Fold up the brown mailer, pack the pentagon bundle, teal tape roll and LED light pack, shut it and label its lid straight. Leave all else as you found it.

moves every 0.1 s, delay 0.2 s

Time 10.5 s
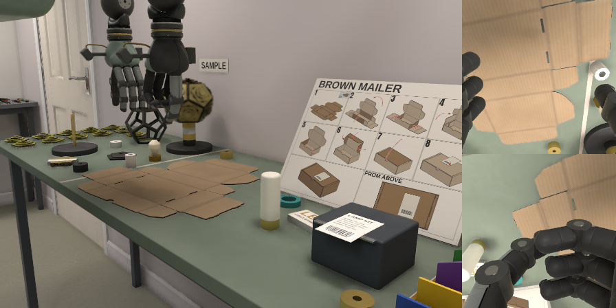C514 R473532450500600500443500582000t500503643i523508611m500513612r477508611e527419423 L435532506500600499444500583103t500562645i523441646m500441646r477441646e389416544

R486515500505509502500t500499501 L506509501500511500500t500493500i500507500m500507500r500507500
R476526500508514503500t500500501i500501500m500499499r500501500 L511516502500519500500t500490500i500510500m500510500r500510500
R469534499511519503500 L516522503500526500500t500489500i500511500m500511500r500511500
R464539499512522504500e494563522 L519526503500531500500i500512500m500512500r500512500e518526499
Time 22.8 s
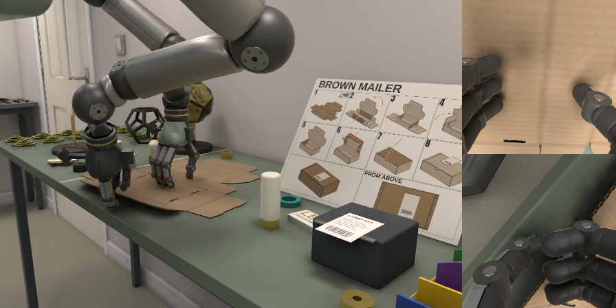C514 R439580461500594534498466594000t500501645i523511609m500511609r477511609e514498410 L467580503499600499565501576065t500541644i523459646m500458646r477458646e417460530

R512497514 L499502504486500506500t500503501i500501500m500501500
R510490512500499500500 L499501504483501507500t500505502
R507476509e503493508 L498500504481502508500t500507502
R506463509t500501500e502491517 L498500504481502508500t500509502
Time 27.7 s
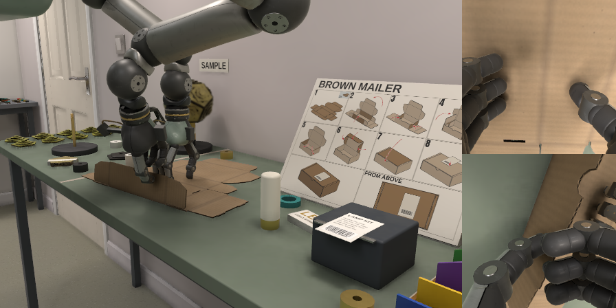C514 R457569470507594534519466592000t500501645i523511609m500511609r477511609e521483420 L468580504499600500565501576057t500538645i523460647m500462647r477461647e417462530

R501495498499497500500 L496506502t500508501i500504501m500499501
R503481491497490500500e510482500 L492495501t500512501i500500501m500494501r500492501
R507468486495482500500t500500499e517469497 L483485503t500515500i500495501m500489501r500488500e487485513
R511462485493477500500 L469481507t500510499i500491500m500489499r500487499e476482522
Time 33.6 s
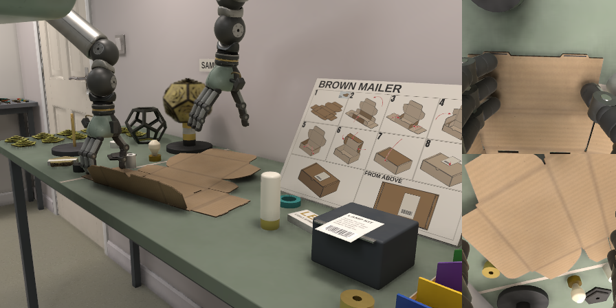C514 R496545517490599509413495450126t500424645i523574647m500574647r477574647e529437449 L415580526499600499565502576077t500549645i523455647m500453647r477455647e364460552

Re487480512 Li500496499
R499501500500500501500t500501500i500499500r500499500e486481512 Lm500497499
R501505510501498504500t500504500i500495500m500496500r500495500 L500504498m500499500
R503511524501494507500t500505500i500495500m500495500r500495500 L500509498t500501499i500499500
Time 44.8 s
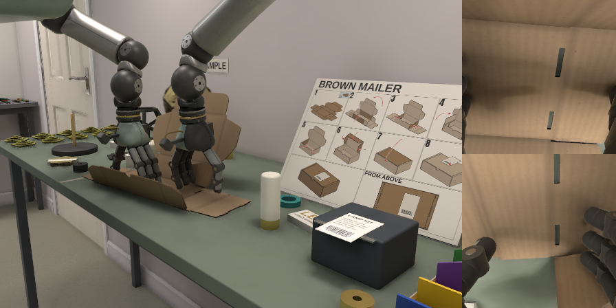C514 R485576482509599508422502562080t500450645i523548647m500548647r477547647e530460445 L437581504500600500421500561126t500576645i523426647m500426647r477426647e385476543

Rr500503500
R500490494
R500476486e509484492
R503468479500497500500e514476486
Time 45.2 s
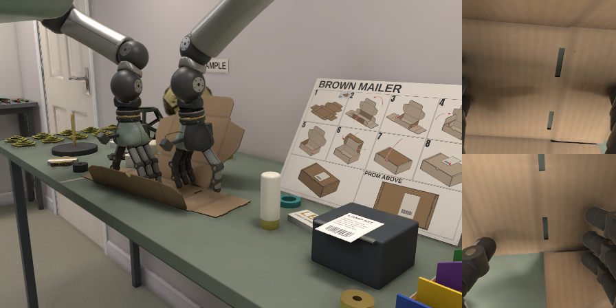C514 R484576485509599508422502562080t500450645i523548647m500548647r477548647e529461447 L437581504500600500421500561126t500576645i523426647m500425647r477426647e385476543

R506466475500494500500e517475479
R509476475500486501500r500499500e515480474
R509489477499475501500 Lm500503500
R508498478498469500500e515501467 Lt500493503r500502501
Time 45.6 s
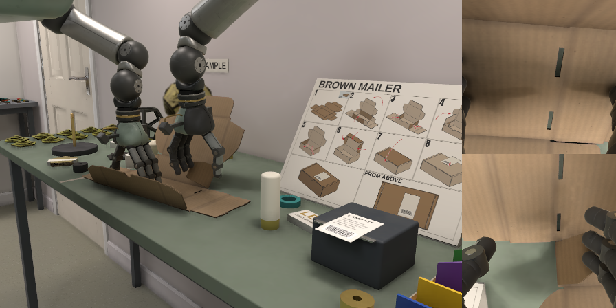C514 R486564477509599509419502559080t500450645i523548647m500548647r477549647e534452440 L437581504500600500421500561126t500576644i523426647m500425647r477426647e385476543

R507500478499467500500e512505464 Li500502500
R505500478499467501500e510503465 Lm500503501
R503499479499467501500e508506465
R498500477499470500500 Lt500492503
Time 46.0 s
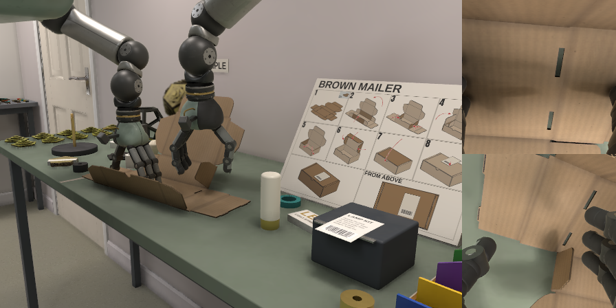C514 R489561467504599510402502520080t500450645i523549647m500548647r477549647e540450426 L437581504500600500421500561126t500576644i523426647m500426646r477426647e385476543

R494501474499474500500e504507475 Lm500503502
R487505470499483500500e502515476 Li500502501
R481511467500494500500
R487523477 Lr500503501
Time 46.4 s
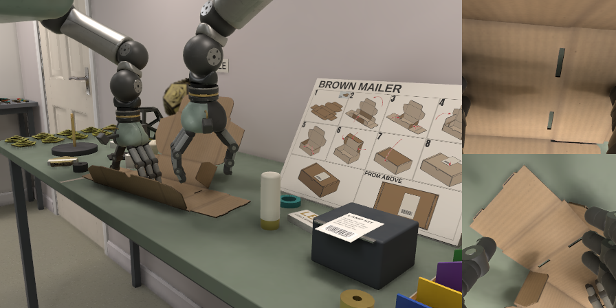C514 R489561456498600509403501475080t500450645i523549647m500548647r477549647e543452413 L437581504500600500421500561126t500577644i523426646m500426646r477426647e385476543

R502535495
R516532513 Lt500491504i500502502
R523517525
R520505534e498495520
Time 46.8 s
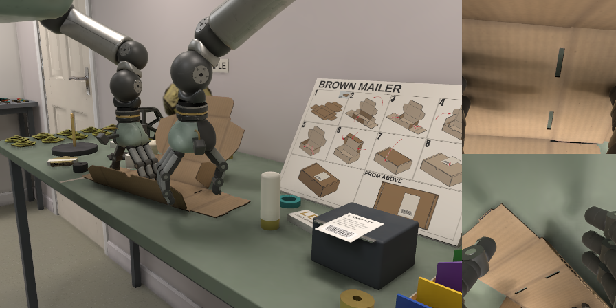C514 R485571448498600509405501470080t500450645i523549647m500548647r477549647e542461407 L437581504500600500421500561126t500576644i523426646m500426646r477426646e385476543

R512500539 Li500502501m500503502
R502498535499504499500r500499500
R493496527497510499500
R489495515497518499500
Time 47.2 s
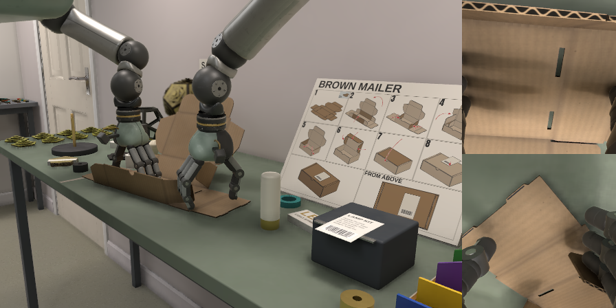C514 R493576461497600509405500470080t500450645i523549647m500548647r477549646e542461414 L437581504500600500421500561126t500576645i523426647m500426647r477426646e385476543

R488496503496527499500r500498501
R489498497496532500500 Lt500491503m500504501
R490498499497533500500
R491499501498532500500e495506510
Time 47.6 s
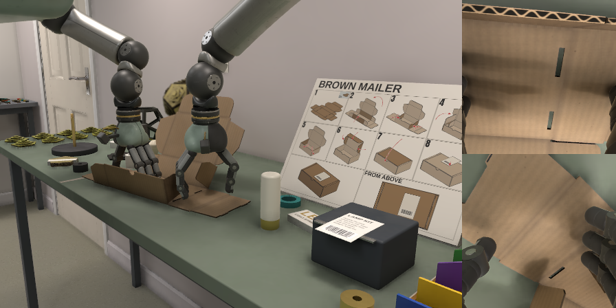C514 R489574468500600505400501496080t500450645i523549647m500548647r477548647e538463425 L437581504500600500421500561126t500576645i523426647m500426647r477426646e385476543

R490499502498532501500r500501500e495505510 Lt500490503
R488501508498529500500r500501499 Lt500490504i500503500
R485503516499523500500r500501499
R487503514499513500500i500501499
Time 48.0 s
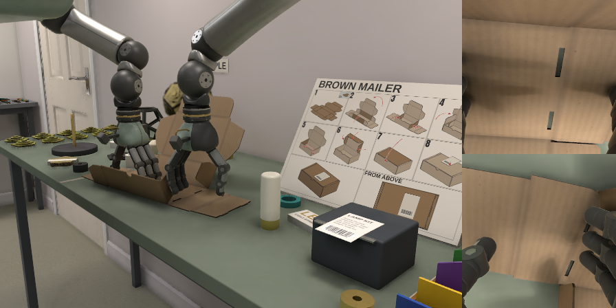C514 R485573468501600500410501543080t500450645i523547647m500548647r477547647e536466429 L437581504500600500421500561126t500576644i523426647m500426647r477426646e385476543

Rr500501500
R499500500500501500500
hold
Lt500490504i500503502
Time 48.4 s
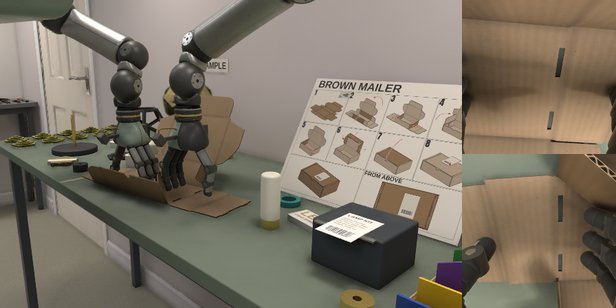C514 R480574473501600499421502562080t500450645i523547647m500548647r477547647e533469435 L437581504500600500421500561126t500576645i523426646m500426646r477426646e385476543

Ri500501500
R496501500 Lt500489504
R486504498 Lm500505502
R479506496 Li500503502
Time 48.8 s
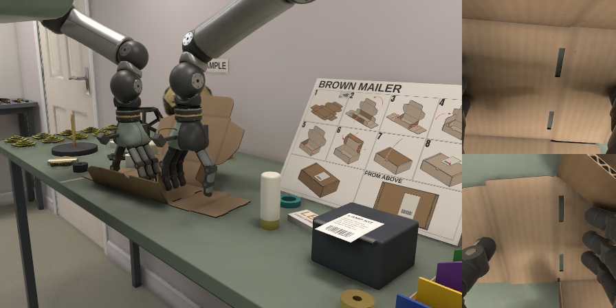C514 R480574472501600499422501562080t500450645i523548646m500548647r477548647e533469435 L437581504500600500421500561126t500576645i523426646m500426646r477426646e385476543

R485504497
Lr500504502
hold
R503497500
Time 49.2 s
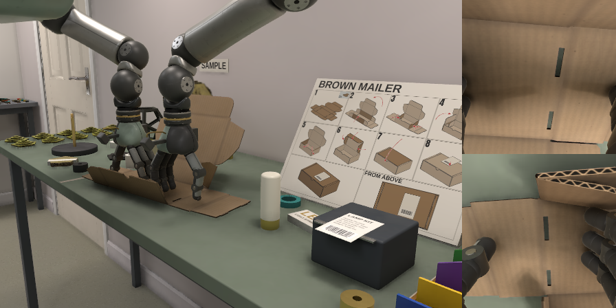C514 R474576471501600499422501562080t500450645i523548646m500548647r477548647e530472438 L437581504500600500421500561126t500576645i523425647m500426646r477426646e385476543

R508487502
R514475503500499500500 Li500504501
R521467502501498500500i500501501
R522467499502493501500i500500501e516472482
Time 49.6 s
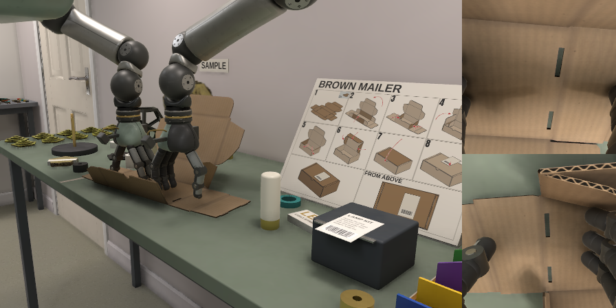C514 R475574472501600499422501562080t500450645i523548646m500548647r477548647e531471437 L437581504500600500421500561126t500576645i523425647m500426646r477426647e385476543

R516477495504484502500
R509487494506476504500i500499500 Lm500506502
R507492492506471504500
R507493492507469504500 Lr500504501
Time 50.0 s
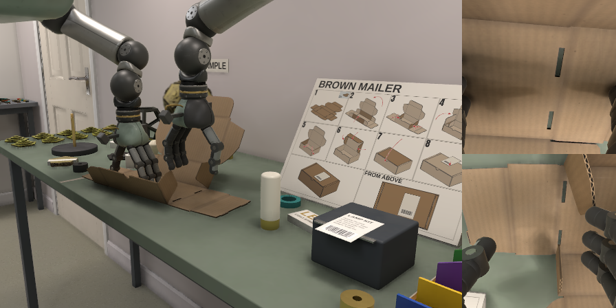C514 R483561471499600503414498552080t500450645i523549647m500548647r477548647e538460429 L437581504500600500421500561126t500576645i523426646m500426646r477426647e385476543

R506494492507469505500
R506495493508469505500 Li500504502
R504498496509469503500e505493470
R502501497511470501500e502495475 Lt500488505
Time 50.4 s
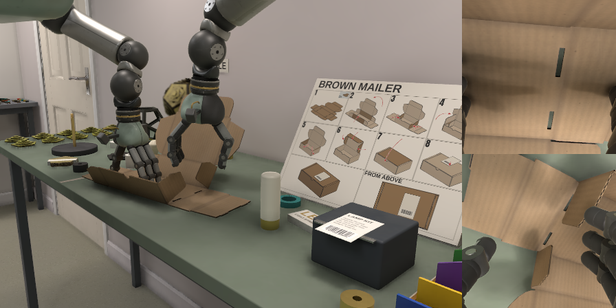C514 R486558468489599510401488508080t500450645i523548647m500548647r477548647e543457413 L438581504500600500421500561126t500576645i523426646m500426646r477426646e385476543

R501503500512471501500
R501505500512470501500
R502506500512470500500
R501505500512471500500
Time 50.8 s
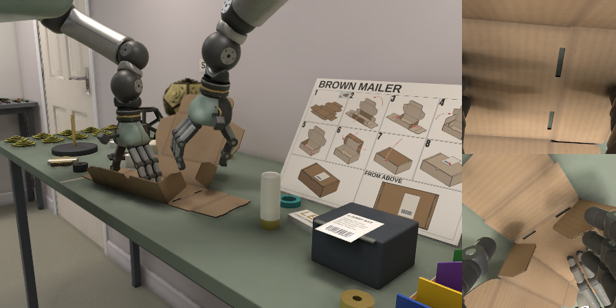C514 R487558467479596519408488462080t500450645i523548647m500548647r477548647e544455401 L438581504500600500421500561126t500576645i523426647m500426646r477426646e385476543

R501504501510476500500 Lt500488504
R500503500508482500500
R500502500504491500500
hold
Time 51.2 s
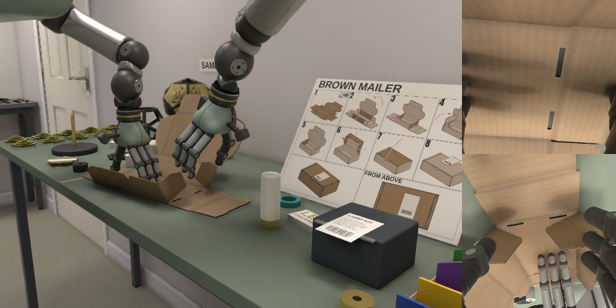C514 R488560467470592524432497427080t500450645i523548647m500548647r477548647e544456394 L438580504500600500421500561126t500576645i523426647m500426646r477426646e385476543

Lr500504502
R499499500500500500500
Rt500499500i500501500m500502500r500501500 Li500504501m500505503
Rt500488500i500512500m500512500r500512500
Rt500469494i500530495m500531495r500531495
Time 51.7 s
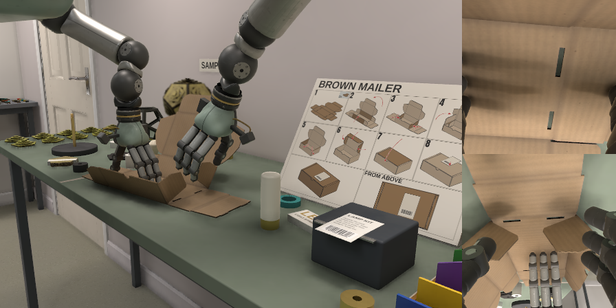C514 R488560467468591525438500422080t500450645i523548647m500548647r477548647e543456393 L438581504500600500421500561126t500576645i523426647m500426646r477426647e385476543

Rt500456486i500545486m500541489r500541489 Lt500488504
Rt500458481i500543482m500539484r500539484
Rt500471483m500525487r500525487
Rt500484489i500513491m500516490r500516490 Lm500506502
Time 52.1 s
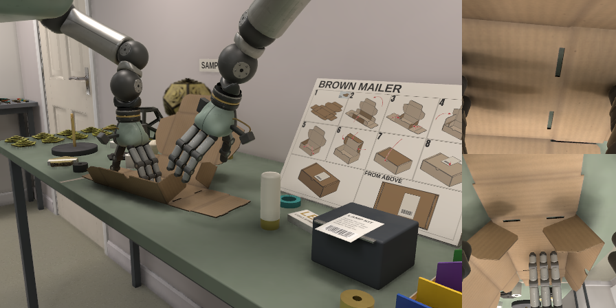C514 R488560467468591525438500422126t500420640i523582641m500581641r477581641e543456393 L437580504500600500421500561126t500576645i523426646m500426647r477426647e385476543

Rt500494495
Rt500493494 Li500504502m500506502
Lm500506502
R498507501501501501500 Lm500506501
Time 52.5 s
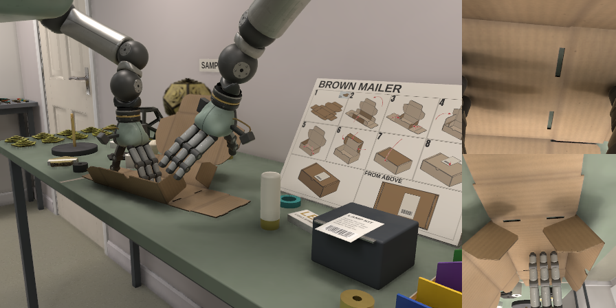C514 R488560467468591525438500422126t500401628i523602629m500602629r477602629e543456393 L437581504500600500421500561126t500576645i523426646m500426647r477426647e385476543

R494521503504504504500
R490530506507506508500 Lt500487505
R487530509509506510500e495521499
R486524513510504511500e495520503 Lr500503502
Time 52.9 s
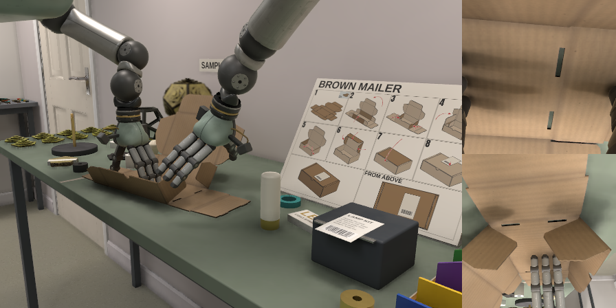C514 R486566468465589530435500424126t500398625i523602629m500603629r477603629e543459392 L437581504500600500421500561126t500576645i523426647m500426646r477426647e385476543

R487515517510502512500e495518504 Lm500505502
R492508519510501511500e496514505
R500503519508499507500e498509507 Lr500504501
R501500517506497505500
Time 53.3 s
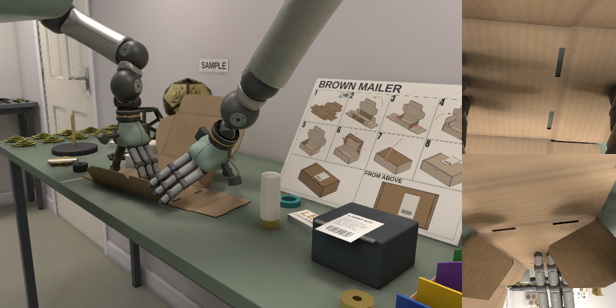C514 R480575475453577543432499427126t500397625i523602629m500603629r477603629e541467393 L437580504500600500421500561126t500576645i523426647m500426646r477426647e385476543

R496500515505494505500r500497503
R493501511504494504500r500495504 Lm500505503
R494501506
R497501503501500500500r500494505 Lr500504501
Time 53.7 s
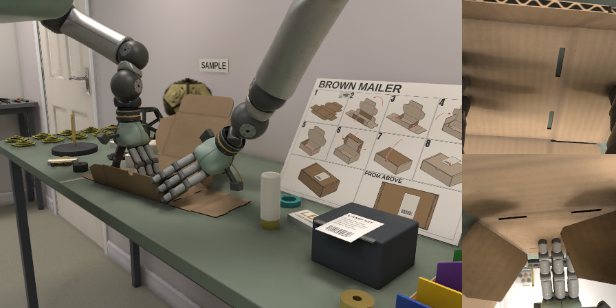C514 R479575481442568546437499422126t500397625i523602629m500603629r477606625e540471397 L438581504500600500421500561126t500576645i523426647m500426646r477426647e385476543

Rr500494504
Lm500505502
Rr500495503 Lt500487504
hold
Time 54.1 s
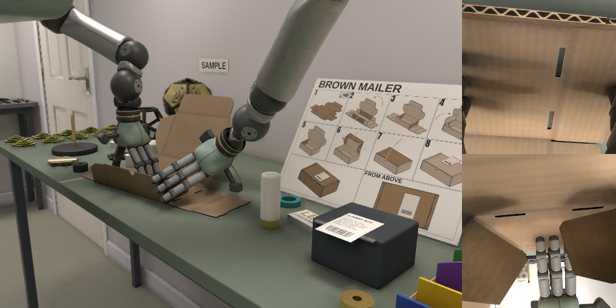C514 R479575482440566545439498421126t500397625i523602629m500603629r477602629e540471399 L438580504500600500421500561126t500576645i523426647m500426647r477426646e385476543

Rt500500499r500499500
Rr500501499
Rt500503503i500498502m500497502r500499501 Lr500503502
R498500501t500506506i500493504m500493504
Rt500509508i500490506m500490505r500499500
R497500500t500512510i500488508m500489507r500500501 Lt500487505m500505502
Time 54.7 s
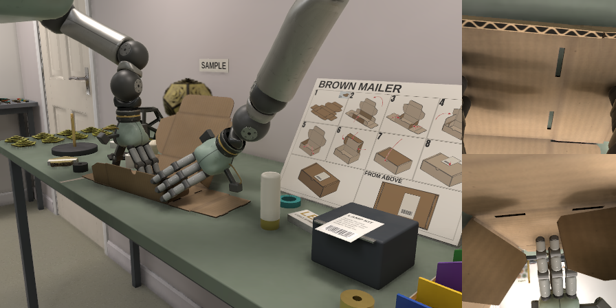C514 R479575482440566545438498421126t500398625i523602629m500602629r477599631e540471399 L437581504500600500421500561126t500576645i523426647m500426647r477426646e385476543

R497500499t500500499i500489507m500489507 Lm500505502
R497500499t500498498i500489507m500501500 Lm500505501
R497499499i500490507m500501499r500501499
R498499499i500489506r500502498
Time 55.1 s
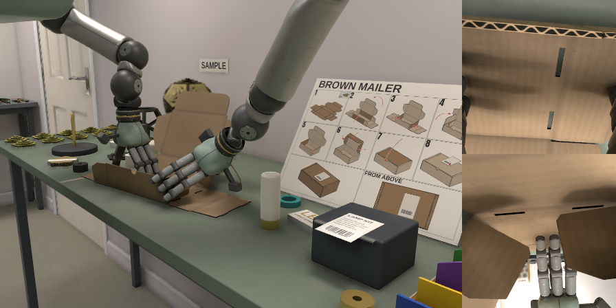C514 R478575482441566546438499421126t500405632i523589637m500592635r477600630e540471398 L437581504500600500421500561126t500576645i523426647m500426647r477426647e385476543

R498499499i500489506m500501499 Lr500504501
R498499499t500505504i500499500m500499501r500499501
R498498499t500514510i500495502m500494504r500494505
Rt500523513i500491503m500489506r500490507
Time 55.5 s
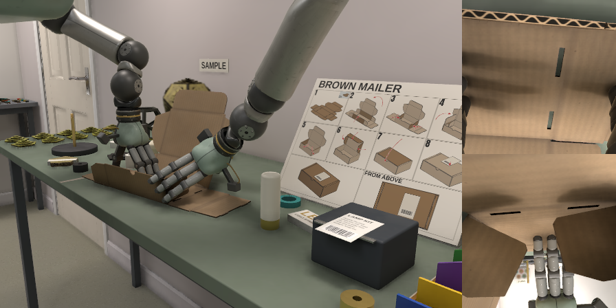C514 R478574481441567546438499421126t500402629i523581643m500593634r477602629e540471397 L438581504500600500421500561126t500576645i523426647m500426646r477426647e385476543

R497499499t500522512i500488504m500489506r500490507
R497499499t500520510i500484506m500487506r500489507
R497499500i500483506m500489505r500491505 Lm500505502
Rt500516507i500478508m500486507r500487506
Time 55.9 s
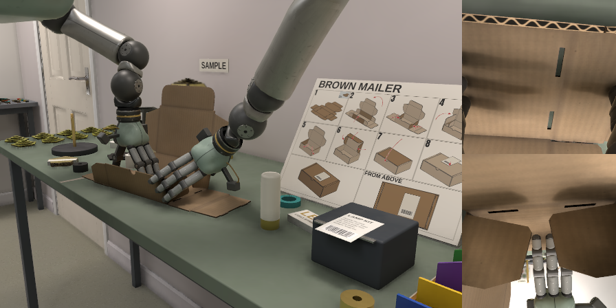C514 R477574480442567546438500421126t500416638i523578644m500586638r477594635e540471396 L438581504500600500421500561126t500576645i523426647m500426646r477426646e385476543

Rt500514506i500478507m500489506r500488504
R498500502t500517506i500474504m500488506r500487505
Rt500517506i500473504r500490504
Rt500521507i500470502m500486506r500489505 Lr500504502
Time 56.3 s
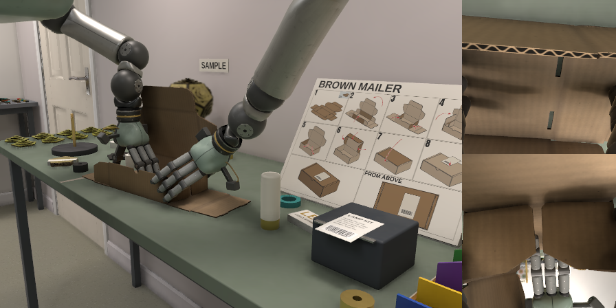C514 R477573479441567546438500421126t500426644i523572647m500575644r477580642e540470396 L438581504500600500421500561126t500576645i523426647m500426646r477426646e385476543

Rt500522507i500470502m500485506r500490505
Rt500524507i500470502m500485505r500489505
Rt500526507i500469502m500483504r500486506
Rm500484503r500485505
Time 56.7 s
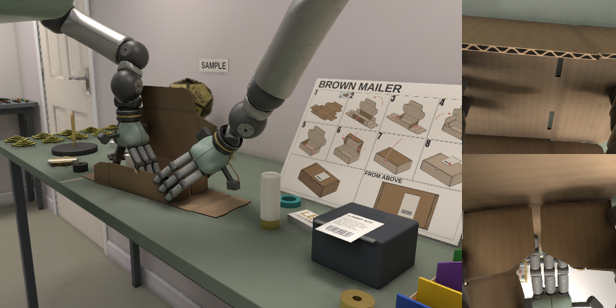C514 R477573479441567545439499421126t500425644i523568647m500573646r477573645e540470396 L438581504500600500421500561126t500576645i523426647m500426646r477426647e385476543

Lm500504503
Rt500503501i500503501m500497500r500498500 Lt500486505
Ri500501501m500486504r500495501
Rt500504501i500499502m500484504
Ri500498502 Lm500505501
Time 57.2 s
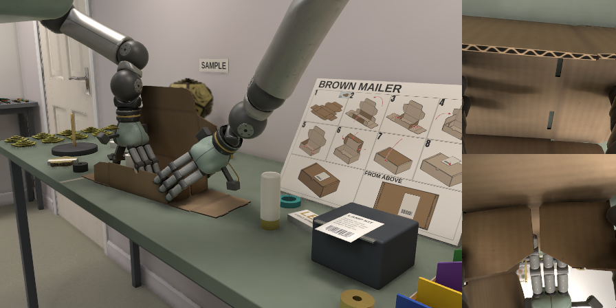C514 R477573479441567545438499421126t500423644i523568646m500573646r477573646e540470396 L437580504500600500421500561126t500576645i523426647m500426647r477426647e384476543

Rr500495501
Ri500500501m500485504 Li500504501
Ri500503500
Ri500506499
Ri500505498 Lr500504501
Rt500505502i500504498
